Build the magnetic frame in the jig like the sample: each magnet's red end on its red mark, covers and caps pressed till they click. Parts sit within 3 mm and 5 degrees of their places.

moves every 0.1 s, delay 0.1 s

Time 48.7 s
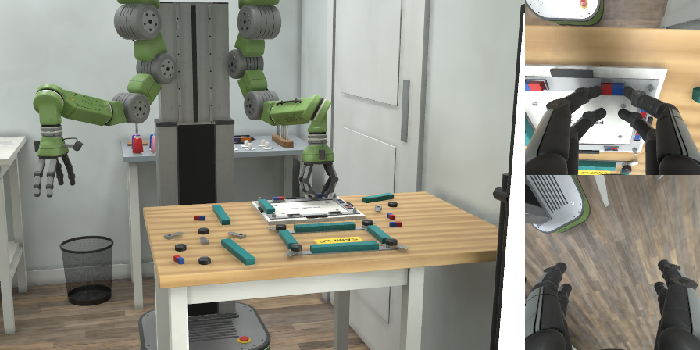C512 R350606729500600500484500401126t518426647i518574647m482574647r482426647e394556790 L543616747503599488597500523028t519522647i518477647m482483646r482517645e499556820

L500501501
L500501501
hold
hold
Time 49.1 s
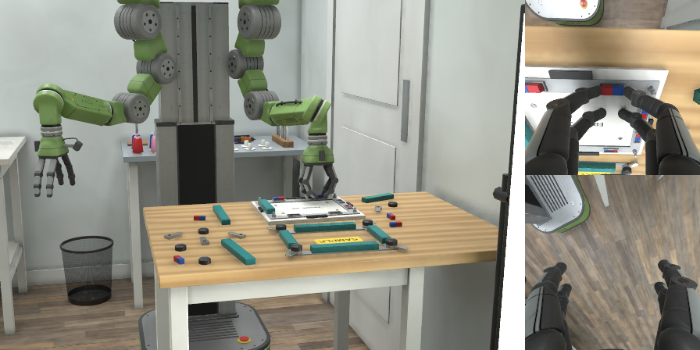C512 R350606729500600500484500401126t518426647i518574647m482574647r482426647e394556790 L542616748503599488597500523028t519522647i518477647m482483646r482517645e499557820

L500500501i500505499
Lt500499500i500502500
Lt500501500i500499500m500499500
Lt500502500i500499500m500498500r500502500
L500497501t500502500i500498500m500497500r500503500
L500493501t500503500i500497500m500497500r500504500
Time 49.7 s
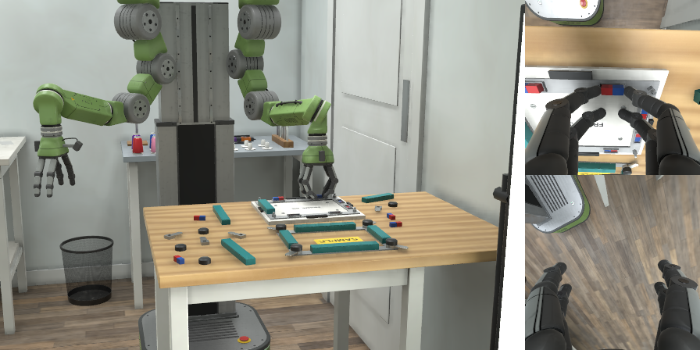C512 R350606729500600500484500401126t518426647i518574647m482574647r482426647e394556790 L542617748503599488597500523031t519523647i518476647m482483646r482517645e499557820

L500489501t500505500i500494500m500492501r500507501
Re500499500 L498486499t500508500i500492500m500488501r500511501e501502498
L491485494i500494500r500510501
L481487488501500500500r500508501
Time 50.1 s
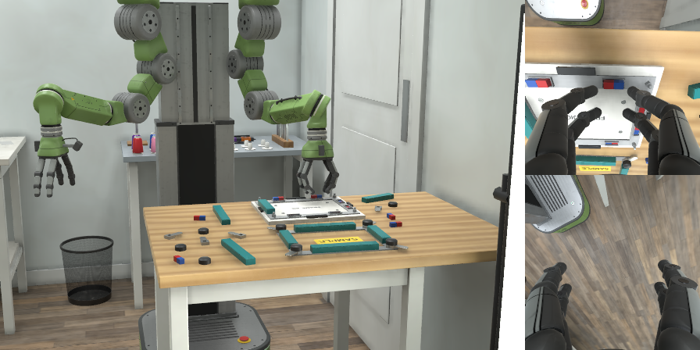C512 R350606729500600500484500401126t518426647i518574647m482574647r482426647e394555790 L542612747503599488597500523044t519530647i518470647m482474646r482526646e499556820

L467491480502500500500m500496500
L455495474503500501500
L449498472
L446500472502501501500
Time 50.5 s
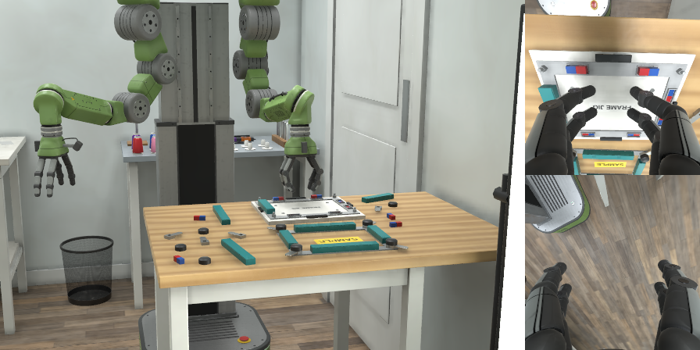C512 R350606729500600500484500401126t518426647i518574647m482574647r482426647e394555790 L529609739503600491597499523049t519532647i518468647m482469646r482531647e500555816

L444500475502500502500
L444499477502500502500
L443499480502500502500
L442499482502500502500
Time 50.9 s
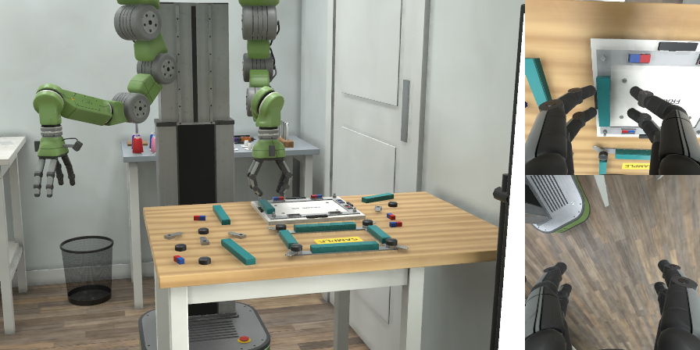C512 R350606729500600500484500401126t518426647i518574647m482574647r482426647e394555790 L502609727502600495597499523049t519532647i518468647m482468646r482531647e498553808

L441501485502500501500
L442504488502500501500
L451508491502500502500
L462511494502500502500
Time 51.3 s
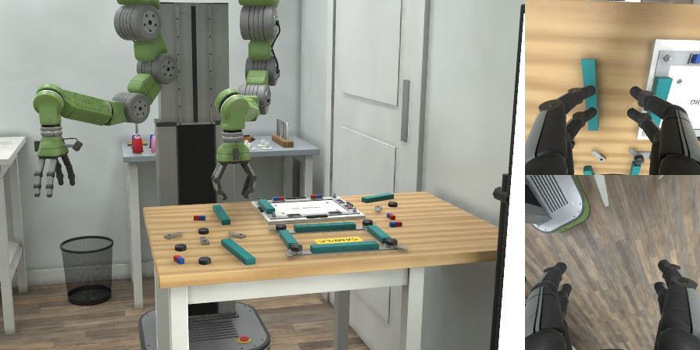C512 R350606729500600500484500401126t518426647i518574647m482574647r482426647e394555790 L480609721502600498597499523049t519532647i518468647m482468646r482531647e493550798

L478513497
L491513500
L498511501
L501508501
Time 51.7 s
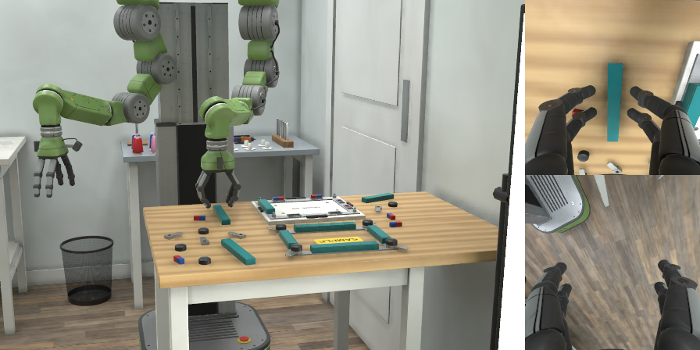C512 R349606729500600500484500401126t518426647i518574647m482574647r482426647e394555790 L469616719501600500597499523049t519532647i518468647m482468646r482531647e489550794

L501504501
hold
hold
hold
L503505501t500496500i500503500m500503500r500497500
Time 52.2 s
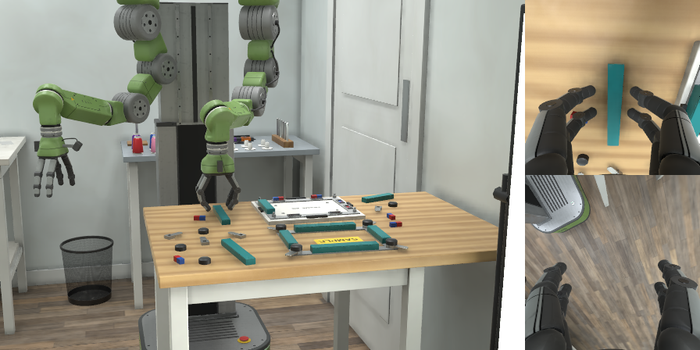C512 R349606729500600500484500401126t518426647i518574647m482574647r482426647e394555790 L469617719500600500597500523049t519532647i518468647m482468646r482531647e489551794

L504511501t500491500i500509500m500508500r500492500
L503509501t500487500i500513500m500512500r500488500
L502504501t500487500i500513500m500512500r500488500
L501501501t500494500i500506500m500506500r500495500
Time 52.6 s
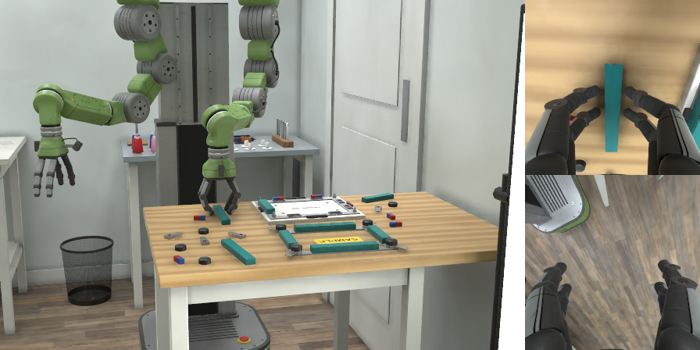C512 R350606729500600500484500401126t518426647i518574647m482574647r482426647e394555790 L470621719500600500597500523030t519522647i518477647m482476647r482523647e489552794

Lt500496500i500505500m500505500r500495500
Lt500496498i500505498m500504499r500496499
Lt500490496i500514495m500512496r500488496
Lt500485494i500521491m500519492r500481492
Lt500487495i500519492m500517493r500483493
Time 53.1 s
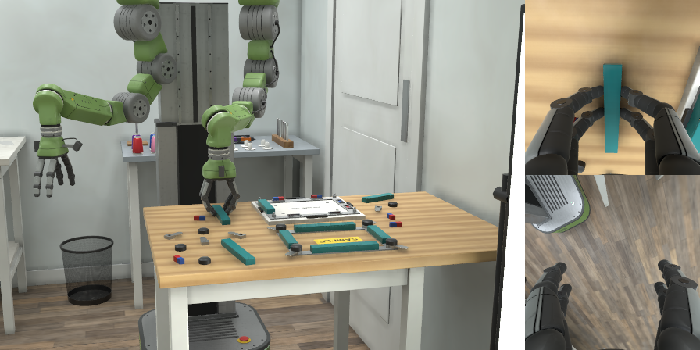C512 R349606729500600500484500401126t518426647i518574647m482574647r482426647e394555790 L470621719500600500597500523020t519517647i518482647m482482646r482518646e489552794

L501496501
L501491501500501500500
L504486503500503500500
L509482505500506500500
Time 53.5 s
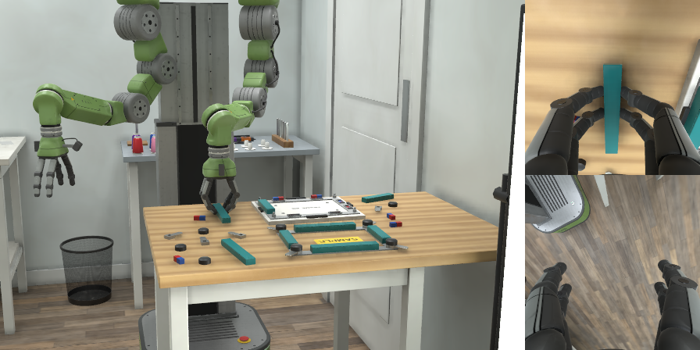C512 R349606729500600500484500401126t518426647i518574647m482574647r482426647e394555790 L470619719500600500597500522018t519516646i518482646m482483646r482517646e489551794

L521480512500514500500
L534480517500524500500
L545485523500532500500
L551490526500536500500
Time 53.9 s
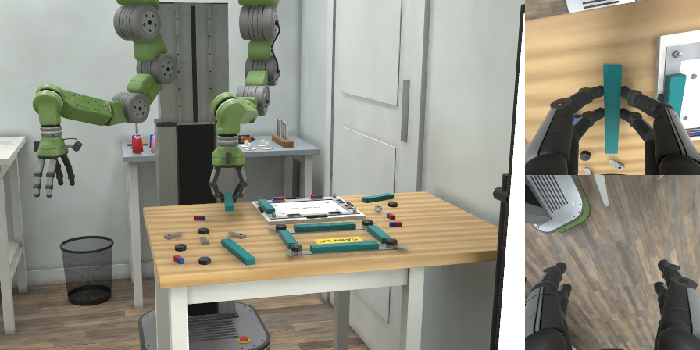C512 R349607729500600500484500401126t518426647i518574647m482574647r482426647e394555790 L478611723500600500600500502018t519516646i518482646m482483646r482517646e493551800

L554495528501538500500
L554498527501538499500
L553500527500538499500
L553500527500538499500
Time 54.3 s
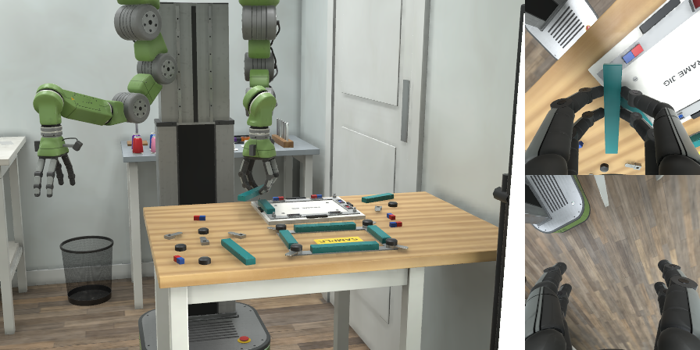C512 R350606729500600500484500401126t518426647i518574647m482574647r482426647e394555790 L501608735499600500586501449018t519516646i518482646m482483646r482517646e498553811

L553501528500538499500
L551502527500537499500
L544503523500531499500
L534505518500524499500
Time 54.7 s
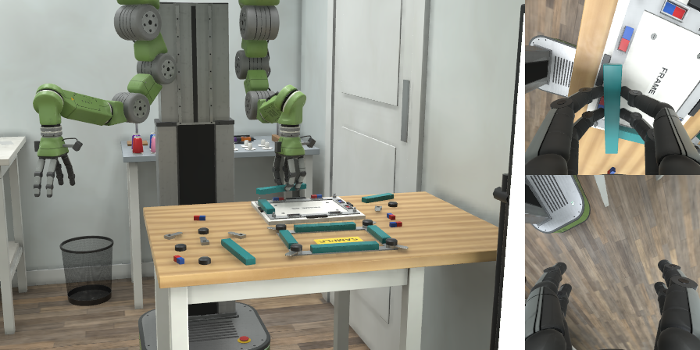C512 R350606729500600500484500401126t518426647i518574647m482574647r482426647e394555790 L523609746499600499546500411018t519516646i518482646m482483646r482517646e499557818

L521507511501515499500
L509507505501507499500
L503505502
L501504501
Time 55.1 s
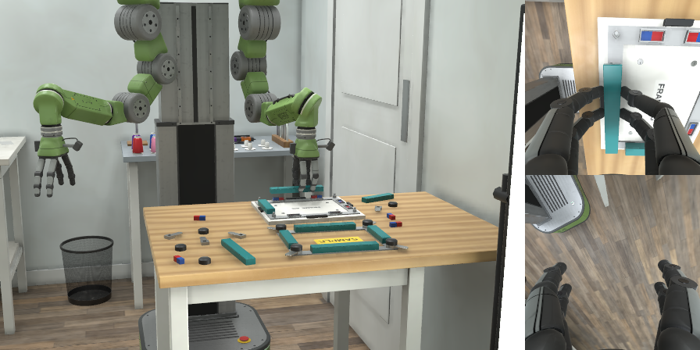C512 R350606729500600500484500401126t518426647i518574647m482574647r482426647e394555790 L533612751499600500523500403018t519516646i518482646m482483646r482517646e499559819

hold
hold
hold
L500501500
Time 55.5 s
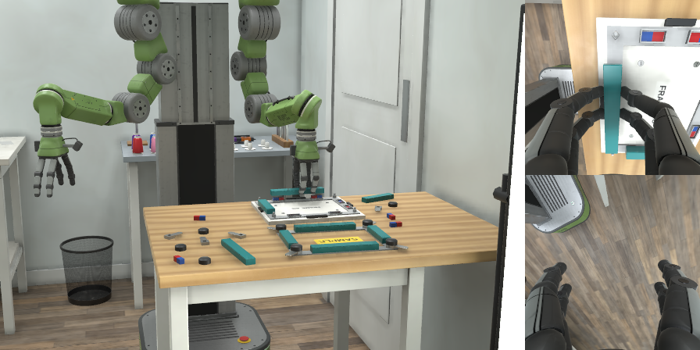C512 R350606729500600500484500401126t518426647i518574647m482574647r482426647e394555790 L533613751500600500523500403018t519516646i518482646m482483646r482517646e499559819

L501503499
L501506499
L501507500
L500507500
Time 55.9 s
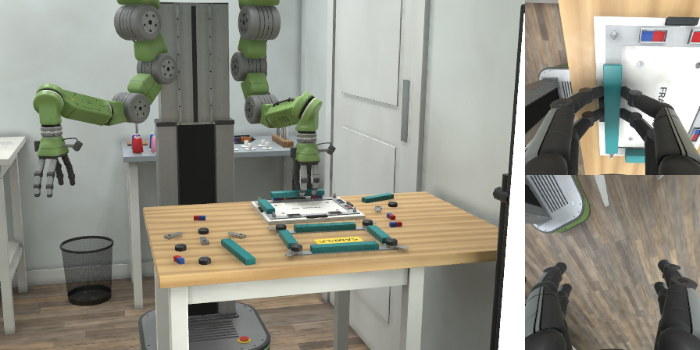C512 R350606729500600500484500401126t518426647i518574647m482574647r482426647e394555790 L533615750500600500523500403018t519516646i518482646m482483646r482517646e499560819

L500506501
L500504501
L500502501
hold
